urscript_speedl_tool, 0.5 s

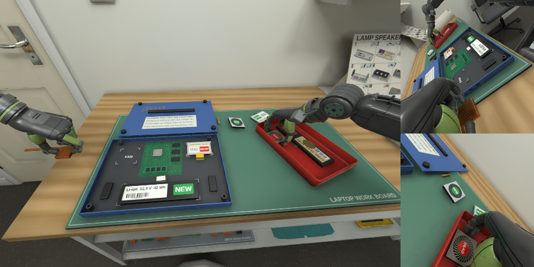R 269 397 417, -1 100 1, -41 -1 91, 61, tips 14 8 124, 24 84 125, 6 84 125, -10 43 56, -22 42 51. L -370 352 295, 1 100 1, -100 1 -7, 19, tips 17 -23 107, 17 -69 108, 6 -45 63, -10 -43 56, -22 -42 51. Base. Head -7 43. Camera 1206, 0 68 73, 100 0 0

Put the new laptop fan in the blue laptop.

speedl(in_tool([0.003, 0.004, -0.046, -0.01, -0.01, -0.05]), a=5) # right
rq_move(86) # right
set_thumb([0.000, 0.000, 0.000]) # right
set_index([0.000, 0.002, 0.000]) # right
set_middle([0.000, 0.002, 0.000]) # right
set_ring([0.000, -0.002, 0.006]) # right
set_little([-0.001, 0.000, 0.003]) # right
speedl(in_tool([0.000, 0.000, 0.000, 0.00, 0.00, 0.00]), a=5) # left
rq_move(244) # left
set_thumb([0.000, 0.000, 0.000]) # left
set_index([0.000, 0.000, 0.000]) # left
set_middle([0.000, 0.000, 0.000]) # left
set_ring([0.000, 0.000, 0.000]) # left
set_little([0.000, 0.000, 0.000]) # left
set_base([0.000, 0.000, 0.000])
set_head([0.00, 0.00])
